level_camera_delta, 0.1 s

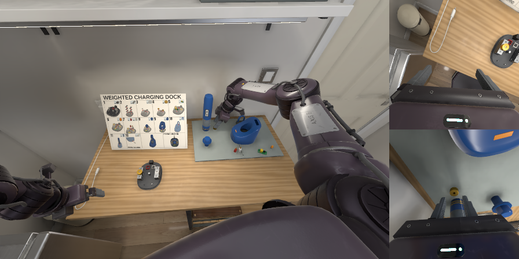R 129 616 598, -34 94 3, -9 0 -100, 40. L -388 534 141, -10 97 22, 92 0 40, 110. Base. Camera 670, 0 75 66, 100 0 0

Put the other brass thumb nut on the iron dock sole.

R500505500500503500500 L500500500 B500500500
